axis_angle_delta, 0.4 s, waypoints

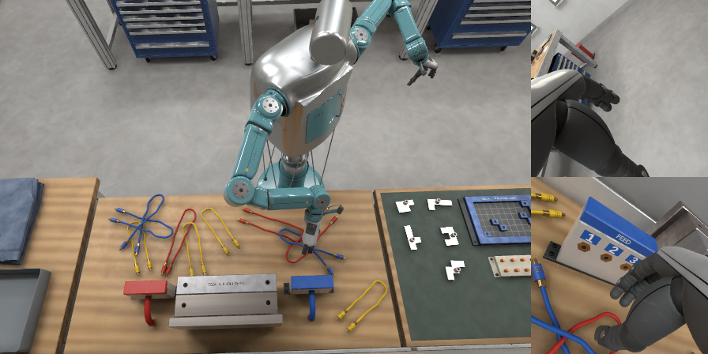R 428 -381 124, 5 1 -100, 45 -89 1, 37, tips 15 20 124, 21 72 126, 4 72 125. L 269 500 239, 0 0 -100, -34 -94 0, 96, tips 15 12 123, 21 -106 124, 4 -106 125. Base. Camera 580 -735 1354, -35 31 -89, 69 73 -2

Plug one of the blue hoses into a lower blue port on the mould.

right position: 6.5 5.0 -4.8; rotation: 0.08 -0.42 0.90 3.4; gripper: 2.5; thumb: 0.0 0.8 -0.1; index: 0.0 -0.7 -0.1; middle: 0.0 -0.5 -0.1
left position: 0.0 0.0 0.0
base: 0.0 0.0 0.0
